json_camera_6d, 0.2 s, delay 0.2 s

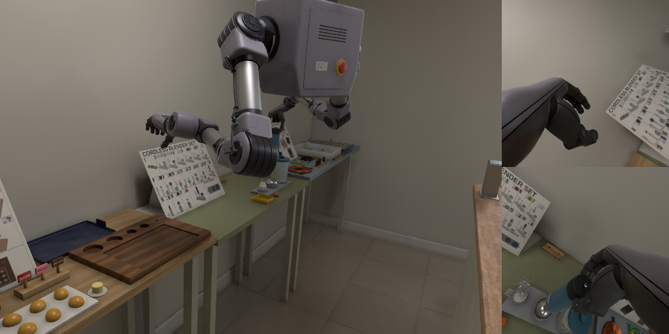R 124 -195 1905, -5 96 27, -84 -19 51, 43, tips 15 16 124, 23 75 126, 5 75 126, -11 40 66, -27 38 60. L -302 -97 1272, -46 56 69, 27 83 -49, 40, tips 15 -19 124, 23 -74 125, 5 -75 125, -13 -75 122, -34 -75 109. Base. Camera 1393, 6 -97 -26
{"right": {"position": [0.124, -0.195, 1.905], "rotation": [-0.537, 0.198, -0.820, -0.842, -0.186, 0.507], "gripper": 0.043, "thumb": [0.015, 0.016, 0.124], "index": [0.023, 0.075, 0.126], "middle": [0.005, 0.075, 0.126], "ring": [-0.011, 0.040, 0.066], "little": [-0.027, 0.038, 0.060]}, "left": {"position": [-0.302, -0.097, 1.272], "rotation": [0.845, 0.045, 0.533, 0.268, 0.827, -0.494], "gripper": 0.040, "thumb": [0.015, -0.019, 0.124], "index": [0.023, -0.074, 0.125], "middle": [0.005, -0.075, 0.125], "ring": [-0.013, -0.075, 0.122], "little": [-0.034, -0.075, 0.109]}, "base": [0.000, 0.000, 0.000]}

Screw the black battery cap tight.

{"right": {"position": [0.124, -0.195, 1.904], "rotation": [-0.538, 0.190, -0.821, -0.841, -0.189, 0.508], "gripper": 0.025, "thumb": [0.017, 0.048, 0.116], "index": [0.022, 0.059, 0.123], "middle": [0.005, 0.060, 0.121], "ring": [-0.011, 0.040, 0.063], "little": [-0.027, 0.038, 0.058]}, "left": {"position": [-0.303, -0.097, 1.271], "rotation": [0.845, 0.045, 0.533, 0.268, 0.827, -0.495], "gripper": 0.040, "thumb": [0.015, -0.019, 0.124], "index": [0.023, -0.074, 0.125], "middle": [0.005, -0.074, 0.125], "ring": [-0.014, -0.075, 0.122], "little": [-0.034, -0.075, 0.110]}, "base": [0.000, 0.000, 0.000]}
